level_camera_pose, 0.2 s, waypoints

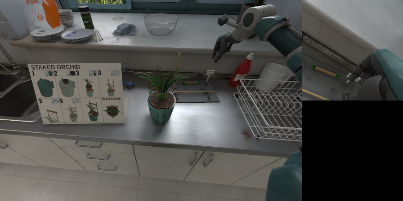R 314 323 597, -15 99 -3, 5 4 100, 10, tips 15 29 125, 15 65 126, 6 44 74, -10 41 66, -21 39 60. Base. Head -15 46. Camera 578, 0 72 69, 100 0 0
R578581399485599497505504600010t500500500i500500500m500500500r500500500l500500500 B500500500 E500500

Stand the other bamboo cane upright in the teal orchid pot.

R578592401470595498502503600011m500500499 B500499500
